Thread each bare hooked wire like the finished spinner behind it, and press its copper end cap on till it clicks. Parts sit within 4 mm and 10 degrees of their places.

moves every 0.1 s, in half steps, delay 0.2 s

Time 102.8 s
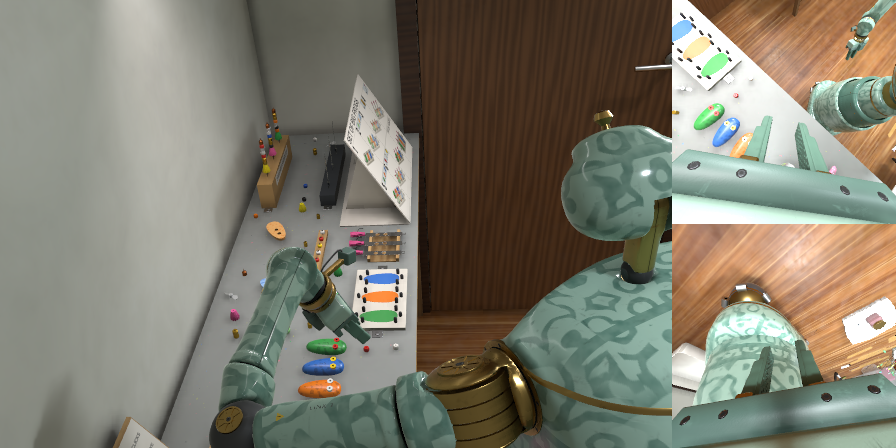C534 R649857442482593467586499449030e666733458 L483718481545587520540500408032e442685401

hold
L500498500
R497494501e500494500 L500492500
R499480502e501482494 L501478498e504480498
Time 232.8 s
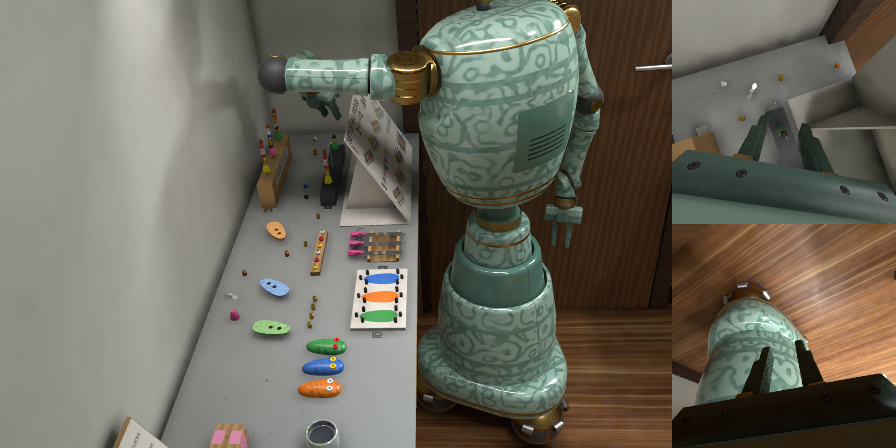C534 R642850700486593466593500462030e657727712 L470727730527591533577500436040e444654644

L486556556480516523500e550520608
L484558555480514523495e559528602
L485558554480514523500
L487556550483514520500
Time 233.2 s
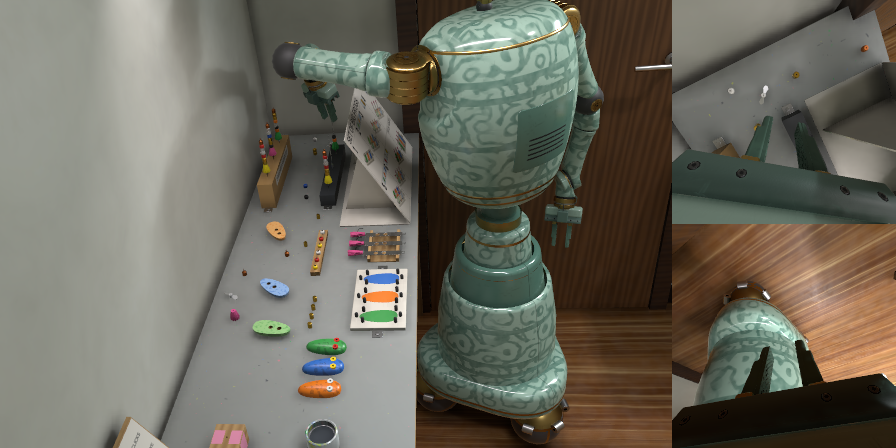C534 R642850700486593466593500462030e657727712 L468736742516598514569500428030e453656667

L490550536488512516500
L494540522493506512500
L497522510
hold
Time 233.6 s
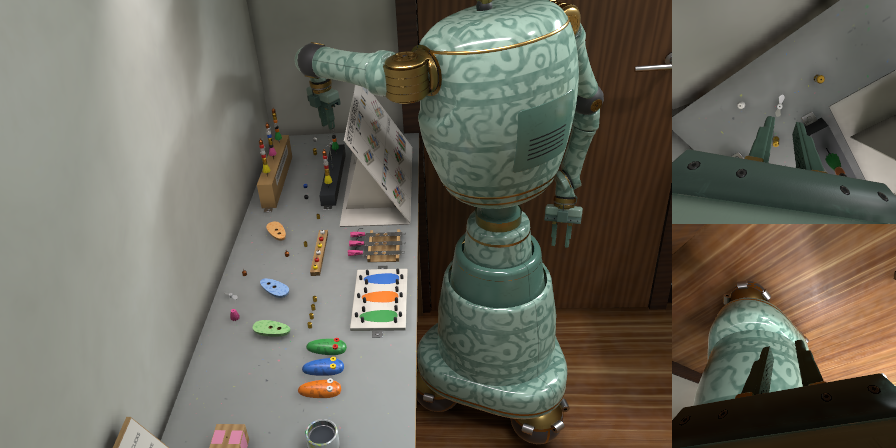C534 R642850700486593466593500462030e657727712 L465746751504600502563499422025e467665684

hold
L498500499
hold
hold
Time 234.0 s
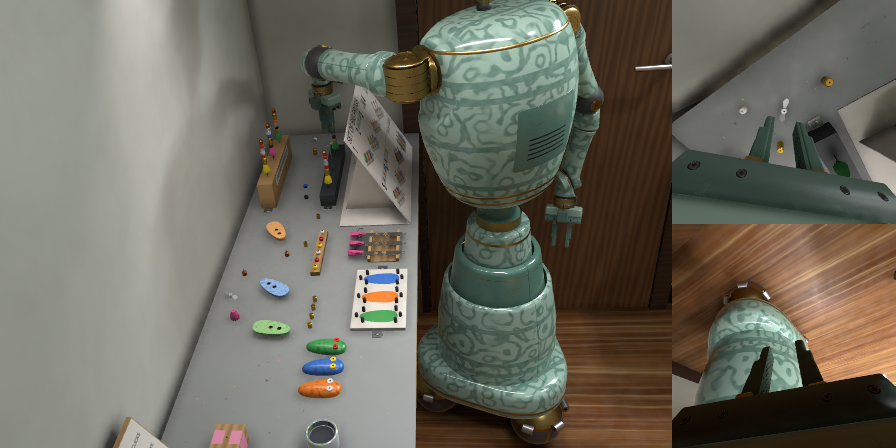C534 R642850700486593466593500462030e657727712 L465750753500600500561499421025e469668687

L500520500
L500540500500498500500
L503552499500496500500
L502548501
L503540499
